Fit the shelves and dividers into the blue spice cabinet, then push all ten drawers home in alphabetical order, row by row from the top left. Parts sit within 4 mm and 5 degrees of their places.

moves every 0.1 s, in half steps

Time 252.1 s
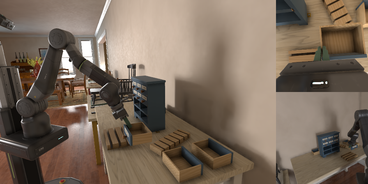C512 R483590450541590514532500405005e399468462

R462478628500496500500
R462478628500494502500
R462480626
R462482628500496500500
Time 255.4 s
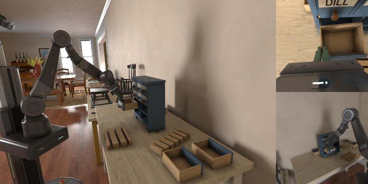C512 R465578537542589518539500408005e380463498

R508496501
R508496503
R506496503
R506498501
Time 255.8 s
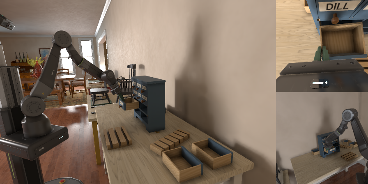C512 R467578538542589518539500408005e381464498

R508498501
R508496501
R508496499
R509498497
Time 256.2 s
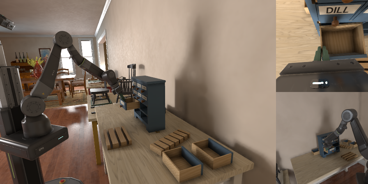C512 R469578538542589518539500408005e382465499

R509498497
R508498499
R508498501
R510498502
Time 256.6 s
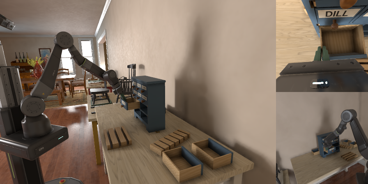C512 R471578539542589518539500408005e383465499

hold
hold
hold
R506498503500504500500
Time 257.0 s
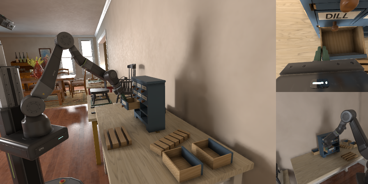C512 R472578539542589518539500408005e384466500

R515498508500506500500
R528498516500508500500
R539498520500510498500
R544500519500508498500
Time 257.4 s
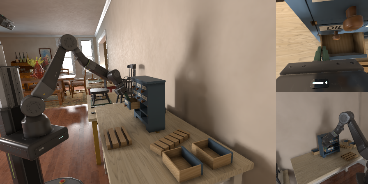C512 R479578543543589515533500406005e387469503

R540500514
R529498509
R517496505
hold
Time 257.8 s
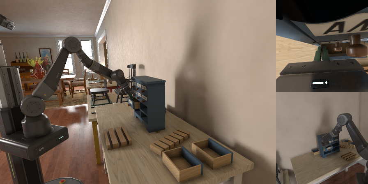C512 R485578545543589515533500405005e391472505

hold
hold
R498498500
hold
R498498500
hold
hold
R498498500500500500526
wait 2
